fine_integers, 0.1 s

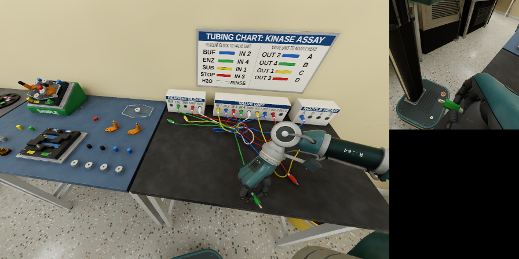R 244 -232 56, -41 -7 -91, -3 100 -6, 0, tips 18 36 106, 19 57 106, 6 45 63, -10 43 56, -22 42 51. Base. Head -12 46. Camera 133 -21 532, 68 -14 -72, -20 -98 0
24375,-23237,5600,247,-27114,949,43,1767,3556,10612,1872,5684,10602,632,4513,6259,-1006,4319,5593,-2201,4209,5081,0,0,0,-2020,8043

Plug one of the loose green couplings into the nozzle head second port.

23526,-23046,5656,284,-27104,955,0,2115,5608,9356,2256,3991,9441,633,4511,6268,-1059,4270,5538,-2156,4142,5060,-9,-10,-5,-2024,8043
